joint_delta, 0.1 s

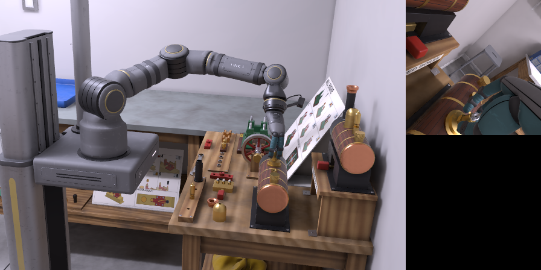R joints -58 72 -81 78 36 74 76, 543 29 157, 0 1 -100, 5 -100 -1, 12, tips 13 26 104, 19 51 105, 0 50 105. Torso joints 584. Base. Camera 505 -1173 636, -13 93 -34, 99 15 4

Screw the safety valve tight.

R406362543714503182140503t500499500i500502500m502503501 B500500500
